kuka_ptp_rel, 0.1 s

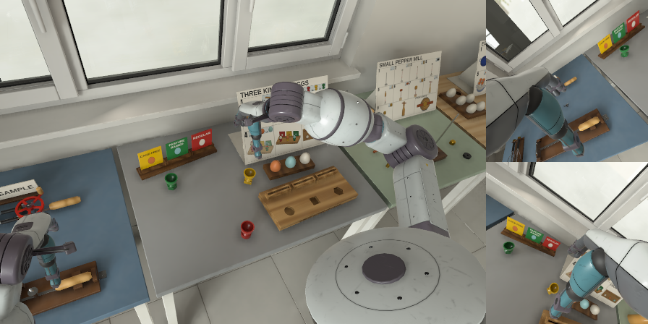R joints 131 39 -69 112 66 -98 67, 742 -74 307, 0 0 -100, 100 0 0, 119, tips 21 -14 152, 30 130 154, 6 130 155. L joints 48 71 25 122 74 -98 23, 579 508 261, 0 0 -100, -100 0 0, 119, tips 21 14 152, 30 -130 154, 6 -130 154. Torso joints 278. Base. Camera 110 312 1022, 57 -34 -75, -41 -91 10

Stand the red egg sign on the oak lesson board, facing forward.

R: PTP_REL {A1 -0.44, A2 -0.50, A3 -0.25, A4 -1.24, A5 -0.60, A6 0.89, A7 -1.09}
R: SET_thumb({thumb_x 0.1, thumb_y 2.0, thumb_z 1.0})
R: SET_index({index_x 0.0, index_y -2.0, index_z 1.0})
R: SET_middle({middle_x 0.1, middle_y -3.0, middle_z 0.0})
L: PTP_REL {A1 0.04, A2 0.05, A3 -0.14, A4 -0.06, A5 -0.01, A6 0.08, A7 0.01}
